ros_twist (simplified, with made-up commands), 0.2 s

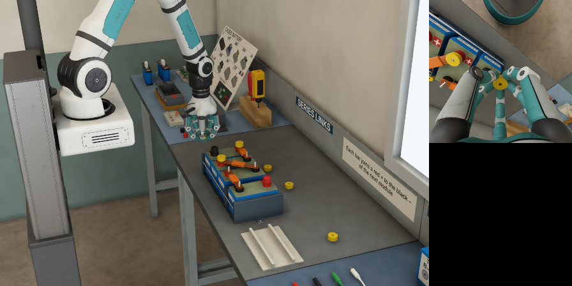R 436 173 1002, 0 1 -100, 29 96 1, 21, tips 0 -18 146, 18 -6 146, 11 14 147, -11 15 146, -18 -5 146. Base. Camera -42 -1555 1858, 26 86 -44, 95 -30 -3

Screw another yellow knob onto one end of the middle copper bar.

twist: {linear: {x: 0.033, y: -0.195, z: 0.015}, angular: {x: -0.01, y: 0.01, z: 1.47}}
gripper: {position: 0.006}
thumb: {thumb_x: 0.000, thumb_y: 0.000, thumb_z: 0.000}
index: {index_x: 0.000, index_y: 0.000, index_z: 0.000}
middle: {middle_x: 0.000, middle_y: 0.000, middle_z: 0.000}
ring: {ring_x: 0.000, ring_y: 0.000, ring_z: 0.000}
little: {little_x: 0.000, little_y: 0.000, little_z: 0.000}
cmd_vel: {linear: {x: 0.000, y: 0.000}, angular: {z: 0.00}}
